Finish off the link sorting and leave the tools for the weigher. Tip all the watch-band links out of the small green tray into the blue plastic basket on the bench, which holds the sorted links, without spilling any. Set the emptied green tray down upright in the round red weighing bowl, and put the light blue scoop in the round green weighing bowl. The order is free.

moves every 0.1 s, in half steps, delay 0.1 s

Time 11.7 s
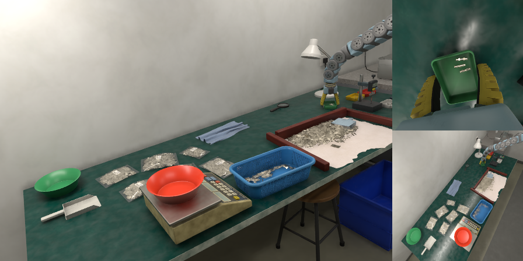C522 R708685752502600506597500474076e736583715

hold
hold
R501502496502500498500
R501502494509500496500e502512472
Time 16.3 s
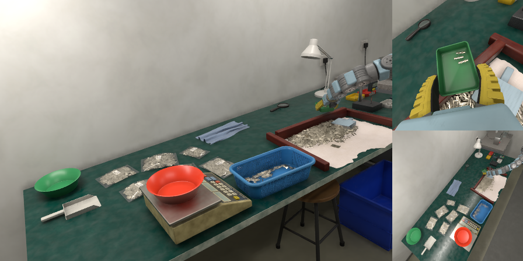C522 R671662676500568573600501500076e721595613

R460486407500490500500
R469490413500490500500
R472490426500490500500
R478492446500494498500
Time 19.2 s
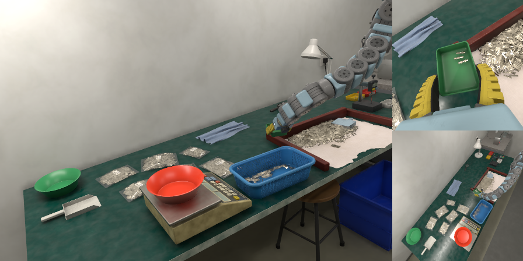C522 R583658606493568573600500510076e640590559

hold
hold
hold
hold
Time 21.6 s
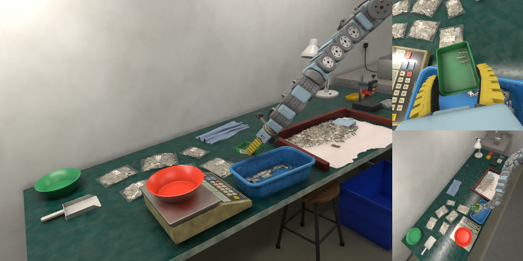C522 R546654555451578540566503575076e618572557

hold
hold
hold
hold
R497500495492504500500
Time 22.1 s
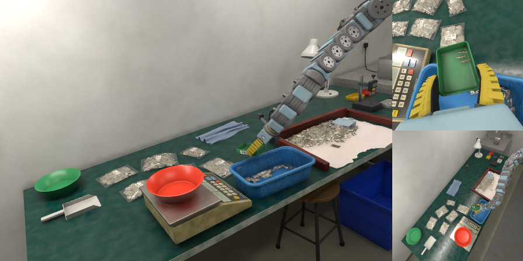C522 R546654554451578539565503576076e618572557

R494500492485510501500
R488498489479514501500
R487498487473516502500
R487496485471520502500
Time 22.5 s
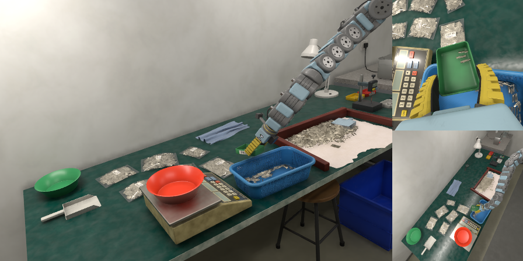C522 R545653553453581534570511571076e617572557

R483490484469522503500
R479484485469522503500
R480482487469522503500
R479480485469522501500e494498509
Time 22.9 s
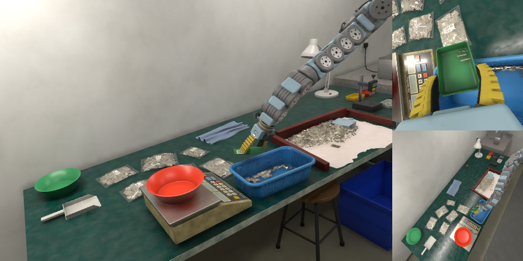C522 R541652550456587522580526554076e616572559

R483482486471524502500e494498507
R485480486471524502500e493496511
R489480487471524500500e493494511
R491484486471526500500e490488518
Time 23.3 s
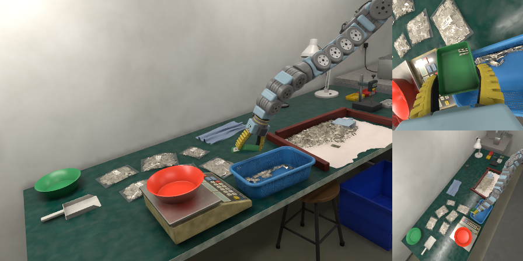C522 R538647546458590509587537531076e615571562

R493488484473526500500e492490517
R498492483473524500500
R503498478471526500500
R505504479471526500500
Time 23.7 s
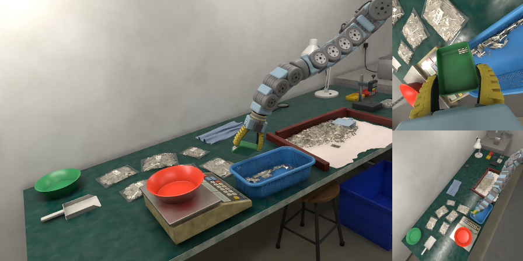C522 R536644543459591498591541505076e614569564

R505508477471526500500e514516503
R512514476471526500500e517516506
R514518476473524502500e524522501
R513520478473526502500e528532492
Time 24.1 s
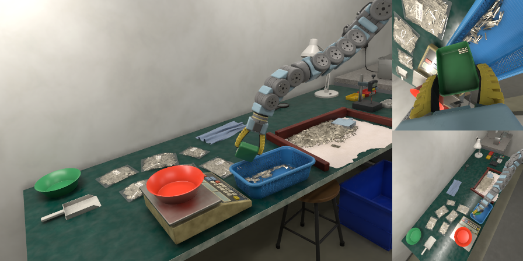C522 R537646538458590487590539478076e617573565

R511522480470526504500
R512526482472526504500
R511526486474526506500
R509530486474526506500
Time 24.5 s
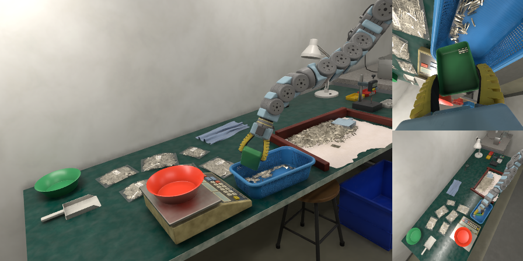C522 R540651534453585477582533453076e624580564

R510532490474526506500
R506530491473526508500
R509530488472526508500
R505524487471526510500
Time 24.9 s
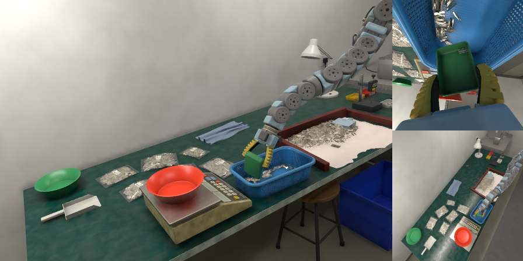C522 R542658531443576470567523430076e632590563

R503520488473524510500
R501518488473522512500
R503518488475520513500
R506514491478516514500
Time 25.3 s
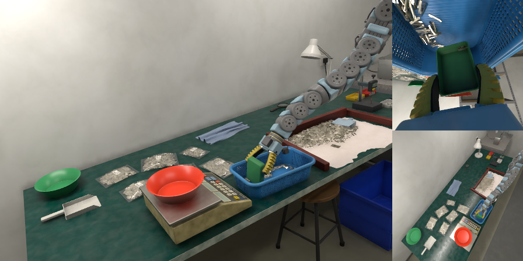C522 R543662528433566467553513416076e636595564

R505510497482512514500
R507508497484508515500
R508504502486506515500
R512504509488502516500e481502549
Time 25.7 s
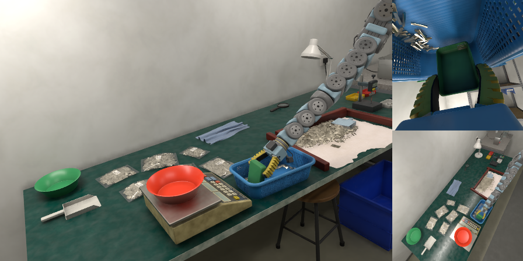C522 R544665527423554466544505410076e637598569

R516504512490500518500e482504543
R521502509491500521500e485506531
R520500513491500521500e493510523
R524502514492498519500e504518519
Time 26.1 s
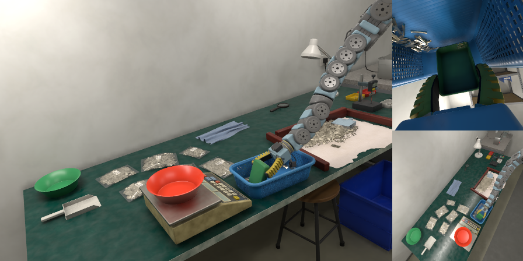C522 R547665529416540464541504409076e633599577

R524502512492498519500e511524513
R525502508492498517500
R519502508495498513500
R509500506498500508500
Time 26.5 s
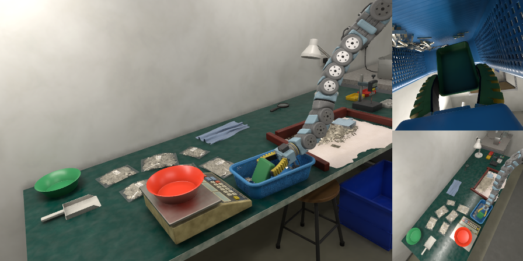C522 R553666531412527460542504409076e635603581

hold
hold
hold
R496496499505496503500
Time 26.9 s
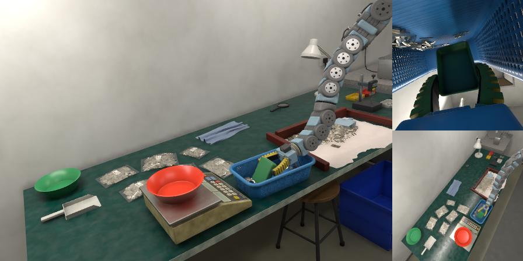C522 R554666532411523460542505409076e636604581

R494490501513492507500
R489486502520490511500
R486482499526486512500
R484480498530484513500
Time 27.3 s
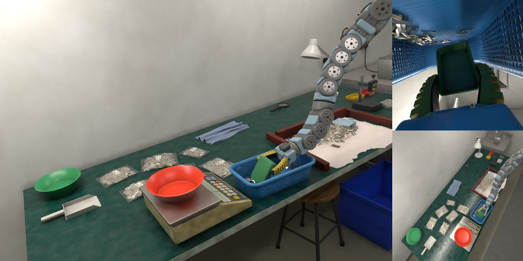C522 R553664532412523458546515412076e634603582

R483478502529484515500
R487480501529484515500
R486478499531484515500
R484478500531484515500
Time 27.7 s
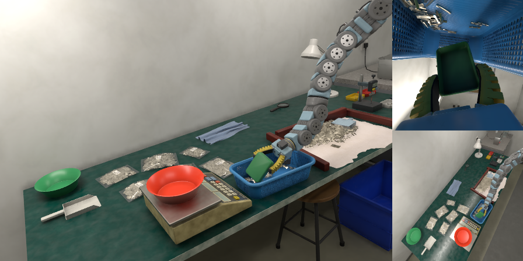C522 R550660532415523453553539424076e628598586

R484478500529484515500
R487480501529484515500e469470509
R487482503529484515500e469468509
R483480504529484515500e473470510
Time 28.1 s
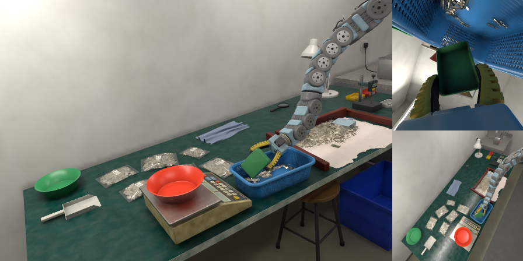C522 R546655532418525449555561443076e622591588

R485482503529484515500e477472509
R487484505529486515500e489480514
R486484507531486515500e491482514
R488484509531484515500e486478515
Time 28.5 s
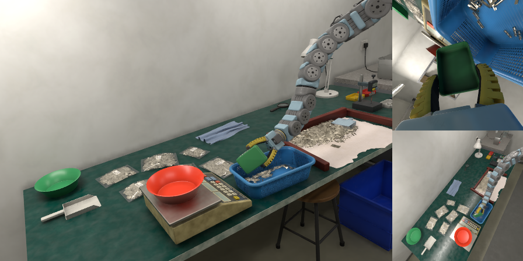C522 R543651533421528445552578465076e618586591

R484484507531484515500e481474510
R483486511530484513500
R484486507530484513500
R484488507532486513500
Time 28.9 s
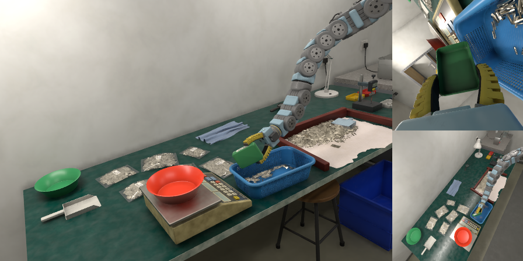C522 R540648535424533443545589491076e614580593

R486490507532484513500
R486490507530484513500
R484488509530484513500
R484490507532484513500
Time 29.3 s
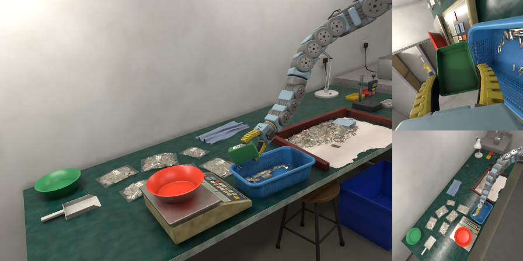C522 R536645537427538443535592518076e610574594

R484490509532484513500
R485490511530484511500
R483488512530484511500
R483488511532484511500
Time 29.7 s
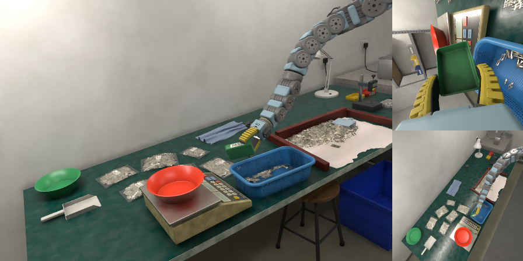C522 R533643539430545444522588543076e607569595

R485490511532484511500e484474496
R486490509530484511500e485474494
R483488511530484511500e487472495
R485490511533484510500
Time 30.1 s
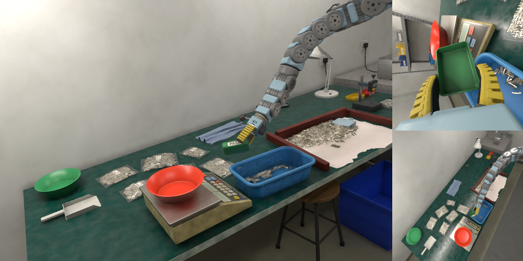C522 R529641541433552447508576564076e604563594

R482490514533484510500
R483488512533482510500
R483490512533484510500
R483490511531484509500
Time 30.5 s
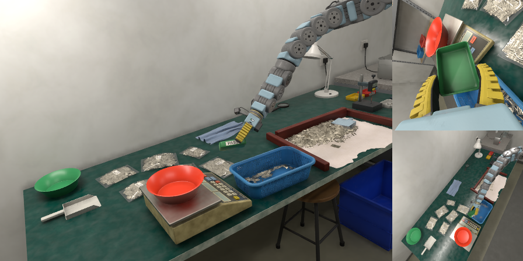C522 R526639544435559452493558581076e601557593

R485490511531484507500
R482488514533484508500
R483488512533484510500
R486488509533486510500
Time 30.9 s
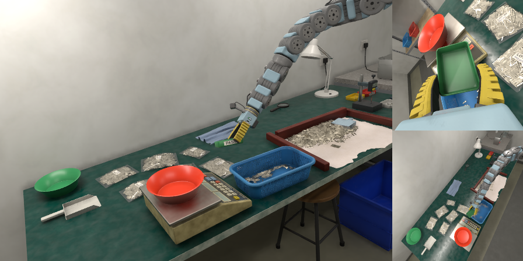C522 R523636547437566459479536591076e598551590

R487490511533486508500
R485492511529486507500
R486492507525488506500
R492494506519492504500
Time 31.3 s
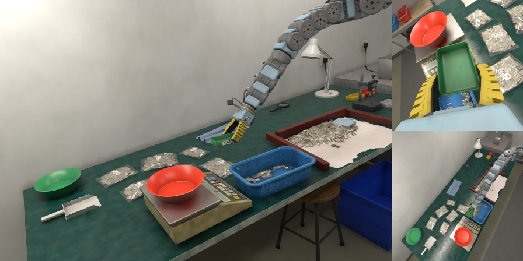C522 R519634549437571468466512593076e596547586

R495494503512496503500
R496496501506498501500
R498498500
hold
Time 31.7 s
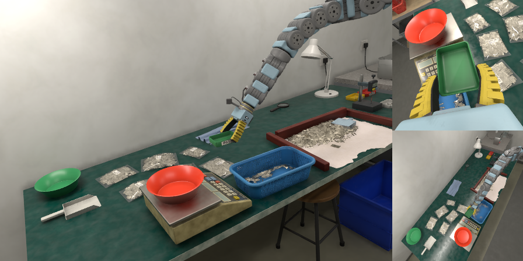C522 R518633550436572473462502593076e595546584

hold
hold
B495500500
B484500500
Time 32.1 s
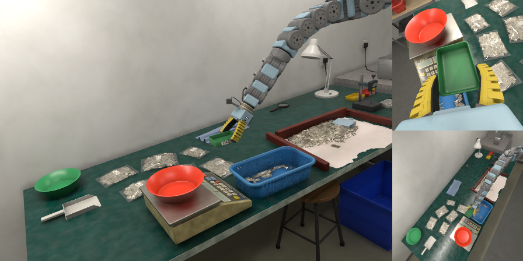C522 R518633550436572473462501593076e596546584

B472500500
R496498499 B461500501
B452500501
B444500500
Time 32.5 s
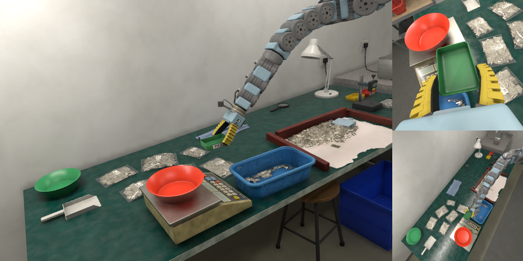C522 R506633543436572473462501592076e586546579

B439500500
B437499501
B435499501
B436500501
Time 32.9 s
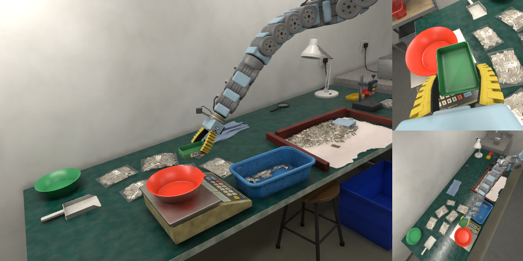C522 R483633529437572473462502592076e564546566

B439500501
B444500500
B451500500
B460500500
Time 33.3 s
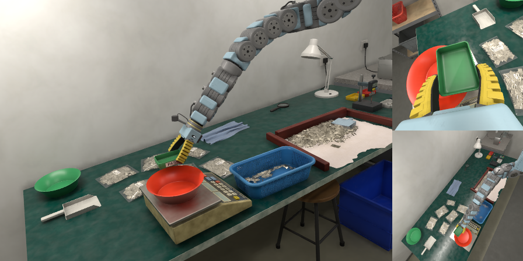C522 R460633516436572473462501592076e540546552

B470500501
B480500501
hold
hold
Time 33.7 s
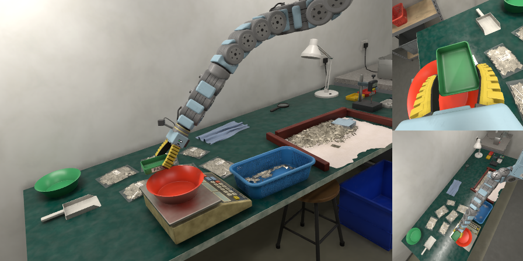C522 R450633509437572472462501592076e528545544

hold
hold
hold
R506494493500492502500
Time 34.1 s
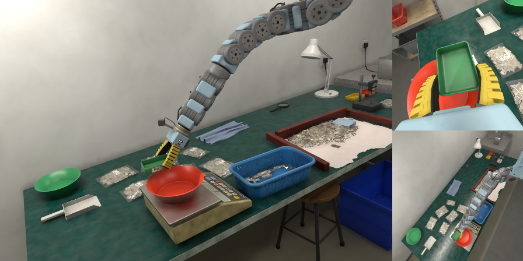C522 R450633510437572472461501592076e528546544

R516492485502484502500
R531500472502478502500
R545512457500474502500
R556538453500476500500
